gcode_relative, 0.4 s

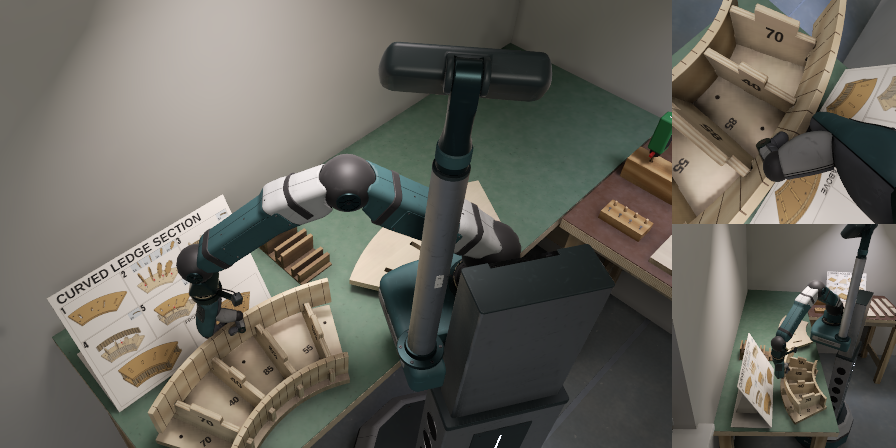R 166 510 87, 23 -60 -77, -32 70 -64, 0, tips 44 45 79, 20 35 76, 6 36 72. Base. Camera -665 476 1322, 65 -15 -75, -23 -97 0

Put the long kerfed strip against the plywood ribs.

G91 G1 X-0.4 Y0.4 Z1.9
